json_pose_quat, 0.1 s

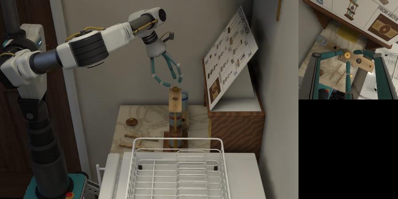R 624 0 305, 43 2 -90, -4 -100 -4, 42, tips 0 -27 199, 24 14 200, -24 14 199. Base. Camera 648 -1399 1134, -8 83 -55, 100 6 -4
{"arm": {"position": [0.624, 0.000, 0.305], "rotation": [0.013, -0.976, 0.022, -0.218], "gripper": 0.042, "thumb": [0.000, -0.027, 0.199], "index": [0.024, 0.014, 0.200], "middle": [-0.024, 0.014, 0.199]}, "base": [0.000, 0.000, 0.000]}

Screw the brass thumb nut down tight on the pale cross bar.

{"arm": {"position": [0.626, -0.001, 0.304], "rotation": [-0.033, -0.957, -0.246, -0.152], "middle": [-0.023, 0.013, 0.199]}}
